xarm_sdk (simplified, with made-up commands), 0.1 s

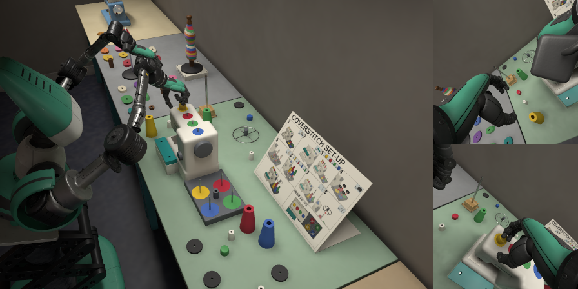R 612 95 260, 4 2 -100, 99 13 4, 33, tips 15 22 124, 24 71 125, 6 70 124, -10 41 66, -21 39 59. L 554 264 317, 0 1 -100, -100 0 0, 56, tips 15 -11 125, 24 -82 126, 7 -83 126, -10 -40 66, -22 -39 60. Base. Camera 288 -1046 1008, 31 71 -63, 92 -40 0
right.set_servo_cartesian([612.2, 94.6, 260.4, 177.5, -0.6, 97.7])
right.set_gripper_position(293)
right.move_thumb(15.2, 22.2, 124.4)
right.move_index(23.7, 70.6, 124.6)
right.move_middle(5.9, 70.1, 124.2)
right.move_ring(-9.7, 40.6, 65.6)
right.move_little(-21.1, 39.3, 59.0)
left.set_servo_cartesian([554.3, 264.4, 316.6, 179.8, 0.6, -89.8])
left.set_gripper_position(498)
left.move_thumb(14.8, -10.9, 124.5)
left.move_index(24.1, -81.8, 125.8)
left.move_middle(6.5, -82.6, 126.0)
left.move_ring(-10.0, -40.0, 65.8)
left.move_little(-21.6, -38.7, 59.6)
base.move(0.0, 0.0, 0.0)

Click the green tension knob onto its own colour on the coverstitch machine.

right.set_servo_cartesian([612.8, 94.6, 240.0, 179.6, 0.0, 97.8])
right.set_gripper_position(304)
right.move_thumb(15.5, 22.1, 124.4)
right.move_index(23.9, 71.1, 125.9)
right.move_middle(6.9, 72.1, 125.2)
right.move_ring(-9.8, 40.6, 65.5)
right.move_little(-20.8, 39.5, 59.5)
left.set_servo_cartesian([557.5, 264.7, 315.1, 179.6, 0.5, -89.8])
left.set_gripper_position(500)
left.move_thumb(14.9, -11.0, 124.5)
left.move_index(24.2, -81.6, 125.8)
left.move_middle(6.6, -82.5, 126.0)
left.move_ring(-10.0, -39.9, 65.8)
left.move_little(-21.4, -38.8, 59.6)
